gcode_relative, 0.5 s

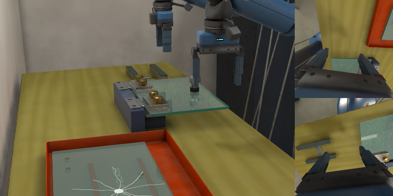R 344 -250 157, 0 0 -100, 5 100 0, 94. L 342 247 156, 0 -1 -100, 99 -15 0, 94. Base. Camera 747 1277 454, -21 -93 -30, -97 23 -3

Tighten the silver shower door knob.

T2 G91 G1 X0.2 Y1.3 Z0.3
